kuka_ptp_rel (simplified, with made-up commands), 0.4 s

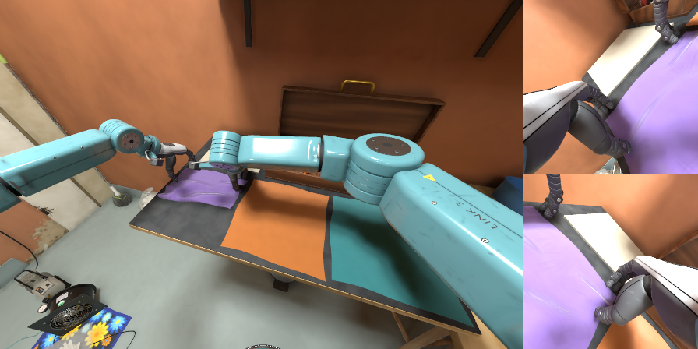R joints 97 -1 -94 73 -130 83 -90, 594 50 15, -1 1 -100, 98 -20 -1, 44, tips 15 19 124, 21 75 125, 4 81 125. L joints 92 46 -86 79 79 -49 8, 656 246 16, 2 -1 -100, -89 46 -2, 66, tips 15 -6 124, 21 -87 125, 4 -87 125. Torso joints 227. Base. Head -3 43. Camera 184 -4 426, 73 -4 -68, -5 -100 0

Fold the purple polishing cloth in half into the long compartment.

R: PTP_REL {A1 -0.01, A2 -0.05, A3 0.00, A4 -0.11, A5 0.01, A6 -0.03, A7 -0.05}
R: GRIP(43.8)
L: PTP_REL {A1 -0.28, A2 -0.06, A3 -0.04, A4 -0.14, A5 -0.11, A6 0.22, A7 -0.20}
L: GRIP(58.5)
L: SET_thumb({thumb_x 0.9, thumb_y -8.0, thumb_z -0.1})
L: SET_index({index_x 0.0, index_y 4.3, index_z 0.0})
L: SET_middle({middle_x 0.1, middle_y 2.2, middle_z 0.0})
